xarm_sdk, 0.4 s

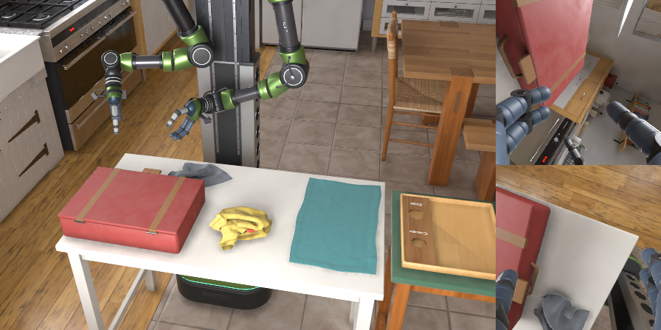R 244 -362 217, 16 0 -99, -89 -42 -15, 126, tips 0 -75 146, 12 74 147, -12 74 147. L 293 -110 246, 78 -50 -37, 43 0 90, 59, tips 0 39 145, 12 -37 146, -12 -37 146. Base. Camera 1883 558 1232, -81 -19 -56, -22 97 -1
right.set_servo_cartesian([243.9, -361.6, 216.8, -171.5, -4.3, -65.3])
right.set_gripper_position(850)
right.move_thumb(0.0, -74.8, 145.6)
right.move_index(11.5, 73.6, 146.7)
right.move_middle(-11.5, 73.6, 146.7)
left.set_servo_cartesian([292.6, -110.1, 245.7, 112.6, 12.4, 62.4])
left.set_gripper_position(397)
left.move_thumb(0.0, 38.8, 145.4)
left.move_index(11.5, -37.2, 146.2)
left.move_middle(-11.5, -37.2, 146.2)
base.move(0.0, 0.0, 0.0)

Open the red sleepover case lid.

right.set_servo_cartesian([243.1, -360.8, 217.0, -171.1, -4.3, -65.3])
left.set_servo_cartesian([291.2, -109.4, 246.3, 112.4, 12.4, 62.3])
left.set_gripper_position(401)
left.move_thumb(0.0, 38.8, 145.2)
left.move_index(11.5, -37.5, 146.3)
left.move_middle(-11.5, -37.5, 146.3)
base.move(18.9, -6.2, 1.1)
